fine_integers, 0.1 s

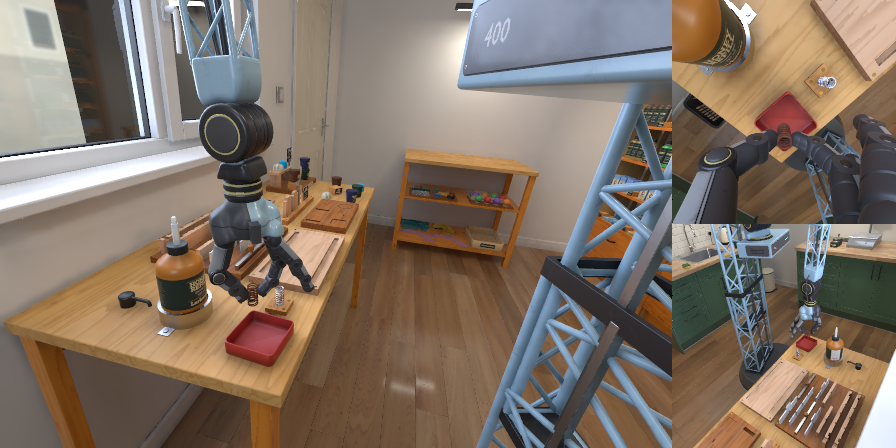R 416 -268 120, -4 -2 -100, -91 -42 4, 14, tips 0 -19 176, 30 98 175, 0 18 178, -30 98 175. Camera 319 220 454, -9 -92 -38, -100 7 7
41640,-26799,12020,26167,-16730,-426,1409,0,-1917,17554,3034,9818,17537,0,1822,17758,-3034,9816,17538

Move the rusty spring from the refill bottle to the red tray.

40032,-25992,8867,25520,-17704,-466,0,0,-846,17185,3034,9808,17545,0,194,17137,-3034,9808,17544
